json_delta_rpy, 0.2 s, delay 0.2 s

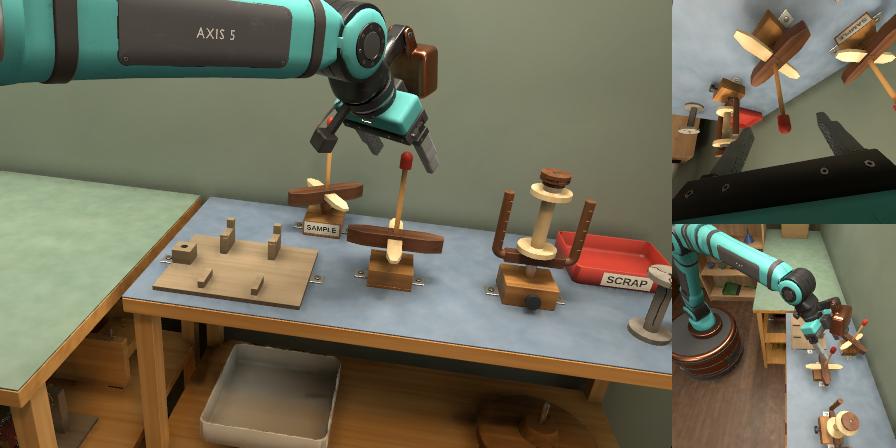R 626 -776 214, 40 -56 -73, 81 59 -1, 88. Camera -91 -510 453, 88 -22 -43, -20 -98 8

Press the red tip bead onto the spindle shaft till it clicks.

{"arm": {"position": {"x": -7.0, "y": 8.9, "z": 8.6}, "grip": 1.00}}
